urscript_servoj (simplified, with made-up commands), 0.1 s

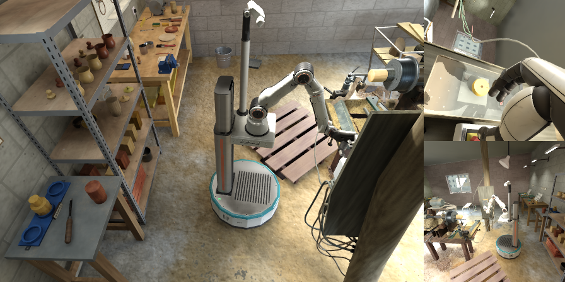R joints 3 32 125 85 -105 -56, 608 -281 244, -1 -100 -4, 93 -2 37, 66, tips 21 23 177, 34 110 178, 9 110 178, -14 57 94, -30 56 84. Torso joints 574. Base. Camera 84 -1329 1387, -18 67 -72, 98 20 -5
servoj([0.0535, 0.5652, 2.1740, 1.4796, -1.8356, -0.9821])
rq_move(131)
set_thumb([0.021, 0.023, 0.177])
set_index([0.034, 0.110, 0.178])
set_middle([0.009, 0.110, 0.178])
set_ring([-0.014, 0.057, 0.094])
set_little([-0.030, 0.056, 0.084])
set_torso([0.574])
set_base([0.000, 0.000, 0.0000])

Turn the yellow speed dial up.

servoj([0.0516, 0.5341, 2.1428, 1.4166, -1.6673, -1.2109])
rq_move(132)
set_base([0.000, 0.000, -0.0002])
